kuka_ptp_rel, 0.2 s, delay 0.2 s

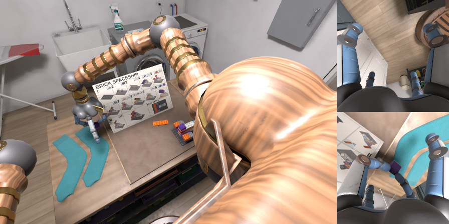R joints 38 97 -114 95 95 -64 -7, 720 -199 987, 2 1 -100, 47 88 2, 25, tips 0 -22 163, 115 0 177, 0 22 163, -117 0 177. L joints -28 77 87 116 -79 -98 3, 555 476 1067, 0 0 -100, 0 -100 0, 195, tips 0 110 179, 110 0 179, 0 -110 179, -110 0 179. Torso joints 423. Base. Head -50 48. Camera 90 -61 1665, 43 -51 -75, -76 -65 0

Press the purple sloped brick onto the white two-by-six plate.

R: PTP_REL {A1 4.17, A2 1.81, A3 -0.10, A4 7.28, A5 -1.77, A6 0.50, A7 -9.50}
R: GRIP(9.7)
